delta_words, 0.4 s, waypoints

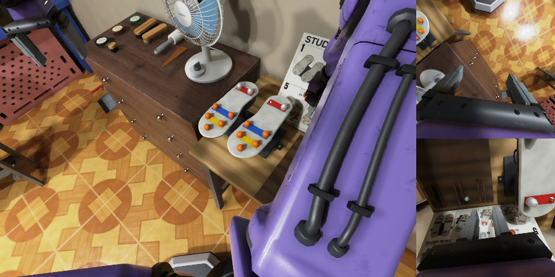R 251 503 391, 0 100 1, -79 0 61, 31. L -383 264 442, 0 100 0, -100 0 -10, 94. Base. Camera 681, -10 83 55, 99 13 0

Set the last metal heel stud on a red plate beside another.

R right 34 down 44 near 21 ccw 47 L right 0 B500500500
